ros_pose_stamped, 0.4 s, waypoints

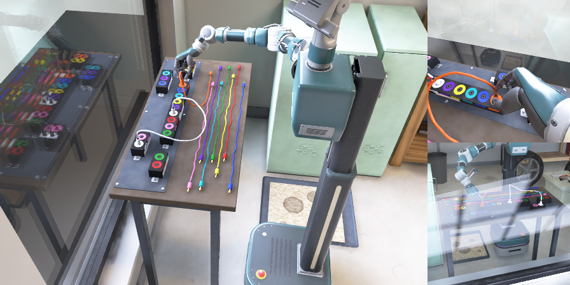R 585 -426 89, 1 55 -84, 100 0 0, 8, tips 15 31 123, 20 63 125, 7 45 62, -10 43 56, -22 42 51. Base. Camera 197 1061 1120, 12 -72 -69, -99 -16 0
pose: {position: {x: 0.5849, y: -0.4265, z: 0.0886}, orientation: {x: -0.678, y: -0.677, z: -0.204, w: 0.200}}
gripper: {position: 0.0084}
thumb: {thumb_x: 0.0147, thumb_y: 0.0307, thumb_z: 0.1234}
index: {index_x: 0.0202, index_y: 0.0631, index_z: 0.1249}
middle: {middle_x: 0.0067, middle_y: 0.0451, middle_z: 0.0623}
ring: {ring_x: -0.0099, ring_y: 0.0430, ring_z: 0.0559}
little: {little_x: -0.0223, little_y: 0.0419, little_z: 0.0512}
base: {forward: 0.0000, left: 0.0000, turn_left: 0.000}

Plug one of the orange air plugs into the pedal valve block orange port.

pose: {position: {x: 0.5849, y: -0.4262, z: 0.0913}, orientation: {x: -0.681, y: -0.681, z: -0.193, w: 0.188}}
gripper: {position: 0.0106}
thumb: {thumb_x: 0.0144, thumb_y: 0.0294, thumb_z: 0.1239}
index: {index_x: 0.0157, index_y: 0.0655, index_z: 0.1255}
middle: {middle_x: 0.0058, middle_y: 0.0437, middle_z: 0.0728}
ring: {ring_x: -0.0098, ring_y: 0.0410, ring_z: 0.0633}
little: {little_x: -0.0221, little_y: 0.0402, little_z: 0.0563}
